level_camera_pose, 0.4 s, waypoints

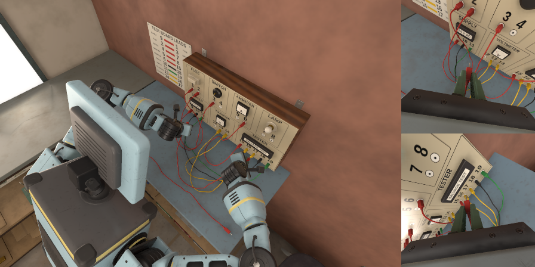R 200 875 491, 39 66 64, 29 58 -76, 12. L -71 834 659, 25 71 66, 93 0 -36, 12. Base. Camera 1099, 0 81 59, 100 0 0
R550719373539566564529558424012 L482708415525571566593500464012 B500500500

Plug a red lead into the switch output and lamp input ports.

R556710380522557579544567440000 L501705419540571559583500444000
